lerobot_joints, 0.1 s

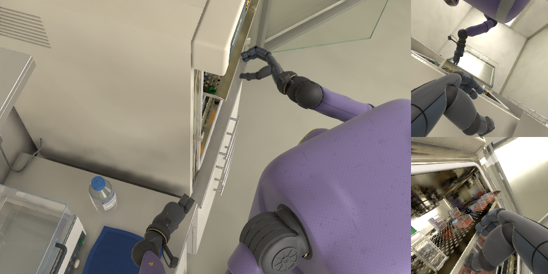R joints 31 13 -48 110 -15 -59 123, 528 -1 1298, 55 78 -31, 82 -58 0, 49, tips 17 8 106, 26 72 106, 7 72 106. L joints -31 49 2 105 -55 40 67, 308 322 1078, 47 -32 -82, -31 81 -49, 50, tips 17 -8 105, 26 -73 106, 7 -73 106. Torso joints 627. Camera -178 545 2505, 41 -25 -88, -47 -88 3
{"right_j1.pos": 30.5, "right_j2.pos": 13.1, "right_j3.pos": -47.7, "right_j4.pos": 109.7, "right_j5.pos": -14.9, "right_j6.pos": -58.7, "right_j7.pos": 123.1, "right_grip.pos": 59, "right_thumb_x.pos": 16.8, "right_thumb_y.pos": 7.7, "right_thumb_z.pos": 105.7, "right_index_x.pos": 26.3, "right_index_y.pos": 72.1, "right_index_z.pos": 106.2, "right_middle_x.pos": 7.2, "right_middle_y.pos": 72.1, "right_middle_z.pos": 106.2, "left_j1.pos": -30.6, "left_j2.pos": 49.4, "left_j3.pos": 2.4, "left_j4.pos": 104.8, "left_j5.pos": -54.9, "left_j6.pos": 40.0, "left_j7.pos": 67.5, "left_grip.pos": 60, "left_thumb_x.pos": 16.7, "left_thumb_y.pos": -7.6, "left_thumb_z.pos": 105.4, "left_index_x.pos": 26.3, "left_index_y.pos": -72.8, "left_index_z.pos": 106.5, "left_middle_x.pos": 7.2, "left_middle_y.pos": -72.8, "left_middle_z.pos": 106.5, "t1.pos": 627.3}

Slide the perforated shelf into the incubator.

{"right_j1.pos": 34.7, "right_j2.pos": 8.2, "right_j3.pos": -48.7, "right_j4.pos": 100.6, "right_j5.pos": -15.3, "right_j6.pos": -56.3, "right_j7.pos": 123.9, "right_grip.pos": 61, "right_thumb_x.pos": 16.9, "right_thumb_y.pos": 7.5, "right_thumb_z.pos": 105.7, "right_index_x.pos": 26.3, "right_index_y.pos": 74.1, "right_index_z.pos": 107.2, "right_middle_x.pos": 7.2, "right_middle_y.pos": 72.2, "right_middle_z.pos": 106.4, "left_j1.pos": -30.5, "left_j2.pos": 49.5, "left_j3.pos": 2.4, "left_j4.pos": 104.8, "left_j5.pos": -54.9, "left_j6.pos": 40.1, "left_j7.pos": 67.5, "left_grip.pos": 61, "left_thumb_x.pos": 16.8, "left_thumb_y.pos": -6.9, "left_thumb_z.pos": 105.4, "left_index_x.pos": 26.3, "left_index_y.pos": -73.0, "left_index_z.pos": 106.5, "left_middle_x.pos": 7.2, "left_middle_y.pos": -73.0, "left_middle_z.pos": 106.5, "t1.pos": 626.7}
